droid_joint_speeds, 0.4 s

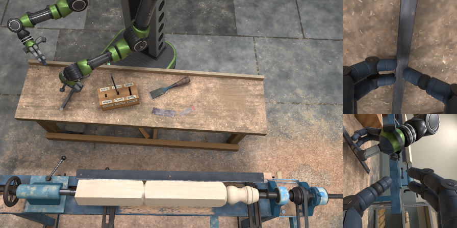R joints 35 4 83 49 -99 -102, 488 -239 159, 34 94 0, 0 0 100, 23, tips 0 -20 145, 12 19 147, -12 20 146. L joints -30 13 75 34 -64 120, 493 -77 23, 0 0 -100, 16 -99 0, 7, tips 0 12 129, 12 -12 131, -12 -12 131. Torso joints 396. Base. Camera 861 705 1422, -35 -16 -92, -51 86 5

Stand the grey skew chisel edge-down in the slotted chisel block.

[0.00, 0.00, 0.00, 0.00, 0.00, 0.00, 0.82, 0.000, 0.000, 0.000, 0.000, 0.000, 0.000, 0.000, 0.000, 0.000, 0.00, 0.00, 0.00, 0.00, 0.00, 0.00, 1.00, 0.000, -0.007, -0.007, 0.000, 0.005, -0.003, 0.000, 0.005, -0.003, 0.000, 0.000, 0.000, 0.000]
